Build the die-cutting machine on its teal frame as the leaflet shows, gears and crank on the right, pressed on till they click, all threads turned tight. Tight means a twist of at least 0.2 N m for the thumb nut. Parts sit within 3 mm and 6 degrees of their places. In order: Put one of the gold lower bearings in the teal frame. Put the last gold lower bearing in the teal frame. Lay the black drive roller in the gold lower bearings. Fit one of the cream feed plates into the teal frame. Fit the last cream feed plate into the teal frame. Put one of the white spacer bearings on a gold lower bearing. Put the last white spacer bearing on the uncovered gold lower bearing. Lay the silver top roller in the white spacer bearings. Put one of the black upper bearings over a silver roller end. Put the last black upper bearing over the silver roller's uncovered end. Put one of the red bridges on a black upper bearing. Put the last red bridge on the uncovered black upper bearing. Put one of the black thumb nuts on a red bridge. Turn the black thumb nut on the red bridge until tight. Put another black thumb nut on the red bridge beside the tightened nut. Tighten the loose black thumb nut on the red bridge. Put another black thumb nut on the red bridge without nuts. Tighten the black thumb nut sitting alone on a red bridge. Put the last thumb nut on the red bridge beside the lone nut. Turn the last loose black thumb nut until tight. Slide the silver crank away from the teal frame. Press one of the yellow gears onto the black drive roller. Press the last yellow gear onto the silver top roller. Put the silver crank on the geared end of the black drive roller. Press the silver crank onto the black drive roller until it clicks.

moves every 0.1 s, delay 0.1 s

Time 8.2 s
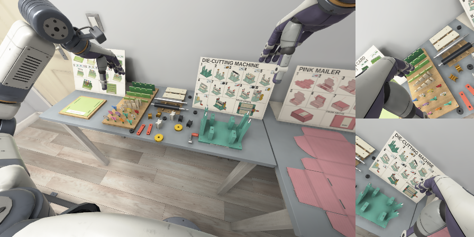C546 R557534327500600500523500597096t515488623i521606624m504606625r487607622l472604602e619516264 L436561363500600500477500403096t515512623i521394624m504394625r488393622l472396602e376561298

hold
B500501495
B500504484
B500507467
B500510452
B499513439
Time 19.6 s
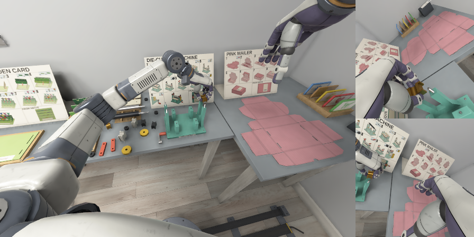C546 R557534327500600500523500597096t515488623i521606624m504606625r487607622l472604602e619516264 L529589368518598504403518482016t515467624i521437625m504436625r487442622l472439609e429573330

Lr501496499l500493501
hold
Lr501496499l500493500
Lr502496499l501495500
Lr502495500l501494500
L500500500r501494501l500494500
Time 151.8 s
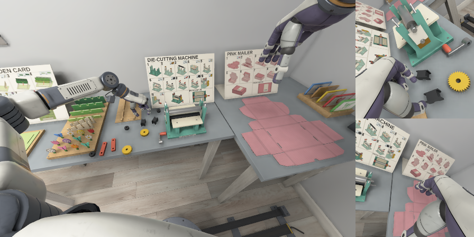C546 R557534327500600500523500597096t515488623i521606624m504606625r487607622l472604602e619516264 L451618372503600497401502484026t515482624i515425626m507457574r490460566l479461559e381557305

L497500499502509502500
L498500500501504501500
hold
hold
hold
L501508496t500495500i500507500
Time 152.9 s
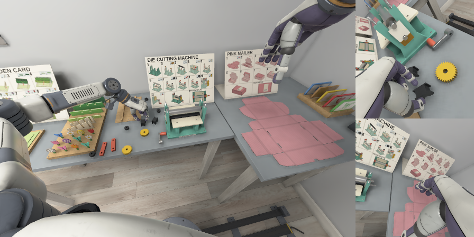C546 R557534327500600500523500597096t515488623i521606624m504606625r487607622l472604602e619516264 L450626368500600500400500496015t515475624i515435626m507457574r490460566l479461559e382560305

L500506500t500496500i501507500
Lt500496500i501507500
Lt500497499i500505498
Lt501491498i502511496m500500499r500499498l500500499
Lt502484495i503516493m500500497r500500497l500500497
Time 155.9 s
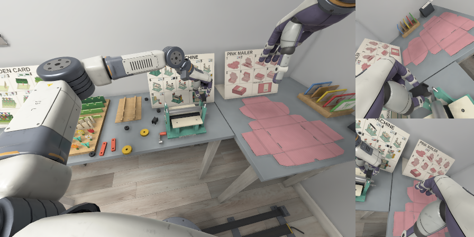C546 R557534327500600500523500597096t515488623i521606624m504606625r487607622l472604602e619516264 L529586370518598503403518482008t516471624i517441626m507455563r490457556l478458551e423544330

hold
Lt503482495
hold
L500504501500499500500
L500511502500496500500
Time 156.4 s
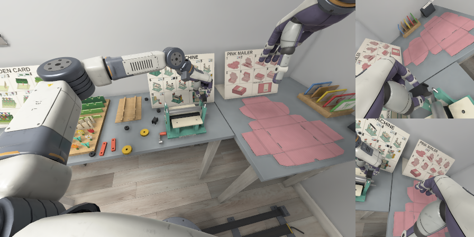C546 R557534327500600500523500597096t515488623i521606624m504606625r487607622l472604602e619516264 L529586370519598503404519481008t516471624i517441626m507455563r490457556l478458551e423544330

L500516502500496500500
L500515501
L500511500
L500508500
L502505500500499502500
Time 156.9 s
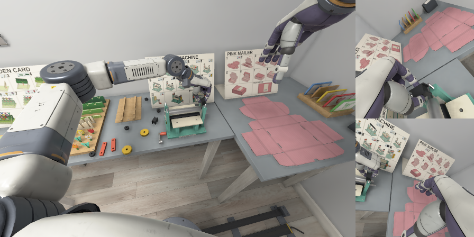C546 R557534327500600500523500597096t515488623i521606624m504606625r487607622l472604602e619516264 L529593370518598504404519477008t516471624i517441626m507455563r490457556l478458551e423547331

L505503501499499505500
L508502501498500510500e522486504
L508504501497500514500
L506504501498500512500
L502505500500500504500t504482494
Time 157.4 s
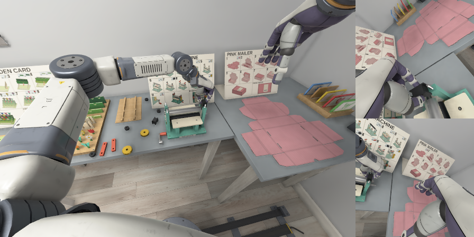C546 R557534327500600500523500597096t515488623i521606624m504606625r487607622l472604602e619516264 L531595371504600501403504476008t516471625i517441626m507455563r490457556l478458551e430543332

L499505500501500498500
L499508500
L501508500500500500500
L501508500499500503500
L501505500
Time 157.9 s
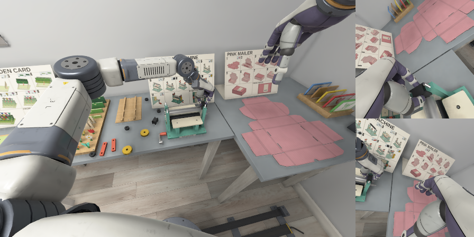C546 R557534327500600500523500597096t515488623i521606624m504606625r487607622l472604602e619516264 L531598371503600502403503476008t517471624i517441626m507455563r490457556l478458551e432544332

L500503500
hold
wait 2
Lt502487496i501513495
Lt501495499i500505499
L500501500t500501500i500499500
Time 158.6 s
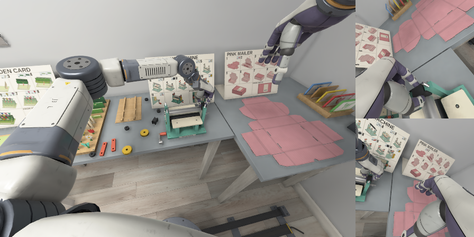C546 R557534327500600500523500597096t515488623i521606624m504606625r487607622l472604602e619516264 L531599371501600501403501476008t517471624i517441626m507455563r490457556l478458551e433544332

Lt500503500i500497500
Lt500505500i500495500
Lt499514500i499483499m500501505r500502504l500502504
Li499486499m500500506r500501504l500501503
Lt499511499i499491499m500500506r500502507l501502506
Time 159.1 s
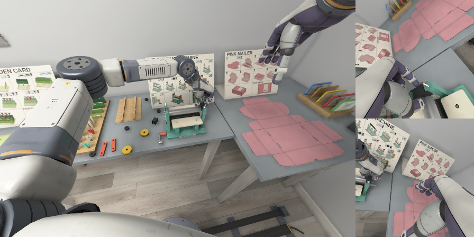C546 R557534327500600500523500597096t515488623i521606624m504606625r487607622l472604602e619516264 L531600371501600501403501476019t516478624i517433626m507456564r490458557l478459552e433544332

Lt499502500i499499500m500500506r500501504
Lt500495500r500500503l501501504
Lm499500503r500500502l500500502
L500499500t500496500r500500502
L500496500m500500501l500500501
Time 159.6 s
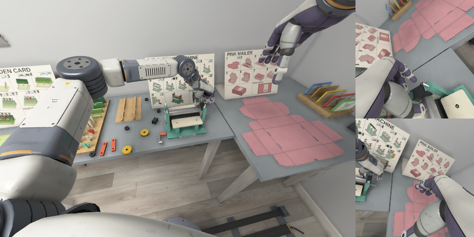C546 R557534327500600500523500597096t515488623i521606624m504606625r487607622l472604602e619516264 L531600371501600501403501476028t516483624i515425626m506456573r490459564l479461559e433544332

L500487500r500500502
L496477500500501500500
L479474501500506500500e484491496
L459477502500511501500e470495493
L442486504500515501500e460505491
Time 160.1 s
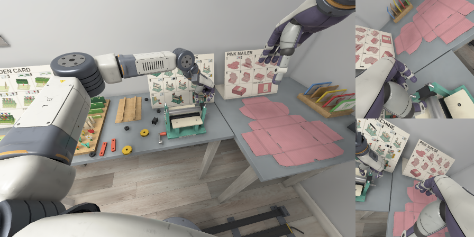C546 R557534327500600500523500597096t515488623i521606624m504606625r487607622l472604602e618516264 L528592371501600501402501479027t515482624i515425626m506456574r490459566l479461559e430542332

L435495504499517500500e459512490
L431501504499518500500e458515487
L430501504499518501500e464512487
L431501504499519501500e469508486
L432503504499519501500
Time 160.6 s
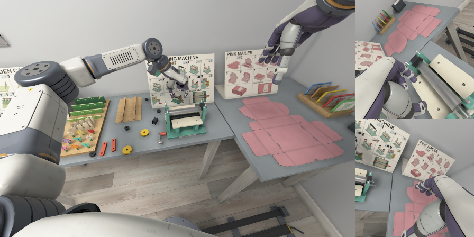C546 R557534327500600500523500597096t515488623i521606624m504606625r487607622l472604602e619516264 L497589373501600501400501508027t515482624i515425626m506456574r490459566l479461560e410546326

L436514504499517501500
L444529503499514501500
L465547502500509501500e488518494
L484557501500505501500e496521497
L497553500e502519501
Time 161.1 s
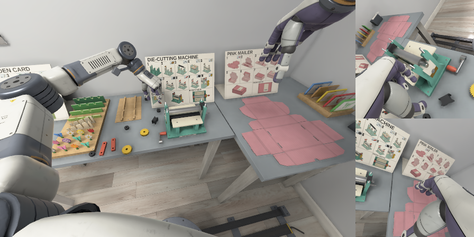C546 R557533327500600500523500597096t515488623i521606624m504606625r487607622l472604602e619515264 L469598375501600500406500533027t515482624i515425626m506456574r490459566l479461560e400552321

L500542500e502517500
L500527500e502510501
L500517500
L500509500
hold
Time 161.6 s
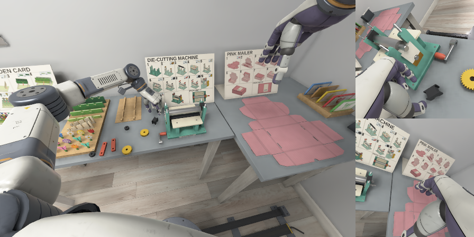C546 R557534327500600500523500597096t515488623i521606624m504606625r487607622l472604602e619516264 L467618375500600500406500535027t515482624i515425626m506456574r490459566l479461560e400560321

hold
hold
L498507496t500495500i500505500
L497515493
L497521493i500505500
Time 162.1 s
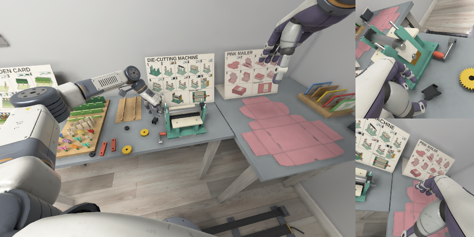C546 R557534327500600500523500597096t515488623i521606624m504606625r487607622l472604602e618516264 L467620374500600500406500534023t515480624i515427626m506456574r490459566l479461560e400560321

L498519496t500496500i500505500
L499516497t500496500i500505500
L500511499t500496500i500506500
L500506499t500496500i500506500
Lt499496500i500506500
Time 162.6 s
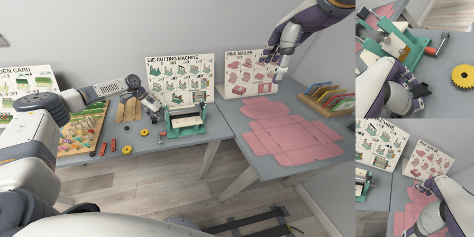C546 R557534327500600500523500597096t515488623i521606624m504606625r487607622l472604602e619516264 L466628372500600500406500535013t516474624i516435626m506456574r490459566l479461560e399564319

Lt499496500i500506500
Lt499500500i500502500
Lt501494498i501507497m500500499r500500499l500500499
Lt502487496i502513495m500500497r500500497l501500497
Lt502482495i503516494
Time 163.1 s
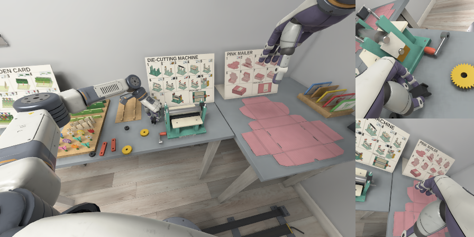C546 R557534327500600500523500597096t515488623i521606624m504606625r487607622l472604602e619516264 L466628372500600500406500535009t515472624i516440625m506456574r490459566l479461559e399564319

L500498500m500500497r500500497l501499497
L500489500t502483495i503516494m500500497r500500497
L500477500500499499500m500500497l500500498
L502460499500497499500m500500497r500500497l500500498e494482499
L504448497499496498500e493477498
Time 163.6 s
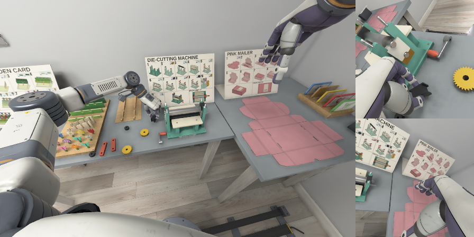C546 R557534327500600500523500597096t515488623i521606624m504606625r487607622l472604602e619516264 L466622372500600500406500534008t515471624i516440625m507456569r490459561l479460555e398563319

L507440495500494498500m500500497r500500497l500499498e492475497
L510437494500492497500
L514439491499488496500m500500497r500499498l500499498
L517444489499484494500
L522462486499479493500
